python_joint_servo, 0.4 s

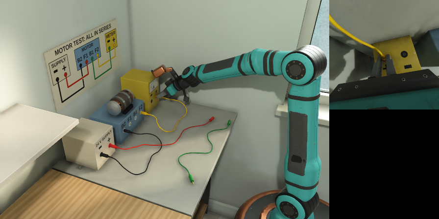R joints 27 6 112 53 22 -66, 784 -286 67, 77 -4 -63, 6 100 0, 12. Camera 270 1042 854, 29 -80 -52, -94 -34 0
arm.servo_j([0.464, 0.107, 1.949, 0.931, 0.390, -1.156])
arm.gripper.move(0.012)

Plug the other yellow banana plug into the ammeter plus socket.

arm.servo_j([0.465, 0.103, 1.957, 0.959, 0.383, -1.183])
arm.gripper.move(0.030)
